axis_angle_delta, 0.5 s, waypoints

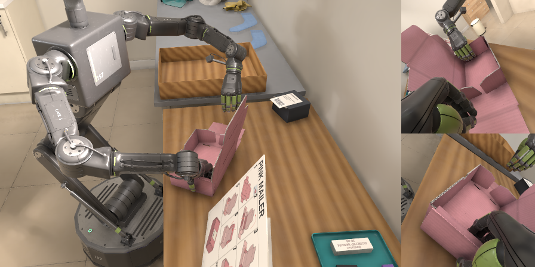R 512 -168 806, 0 0 -100, -12 99 0, 23, tips 15 27 124, 21 66 125, 4 65 125, -13 66 121, -27 68 109. L 497 176 891, 2 -13 -99, -20 97 -13, 0, tips 14 -41 124, 21 -51 125, 4 -49 125, -13 -51 122, -27 -53 109. Base. Camera 855 -857 1639, -33 71 -62, 92 39 -3

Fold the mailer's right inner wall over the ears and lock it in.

right position: 0.0 -0.1 0.0; rotation: -0.34 -0.88 -0.33 0.1; gripper: 0.0; thumb: 0.1 1.5 -0.4; index: 0.0 -0.8 -0.2; middle: 0.0 -0.4 -0.1; ring: 0.0 -0.5 0.0; little: 0.0 -0.5 0.0
left position: 0.3 0.9 -0.2; rotation: 0.51 -0.71 -0.48 0.1; gripper: 0.0; thumb: 0.1 -0.1 -0.1; index: 0.0 0.1 0.0; middle: 0.0 0.1 -0.1; ring: 0.0 0.0 0.0; little: 0.0 0.0 0.0
base: 0.0 0.0 0.0
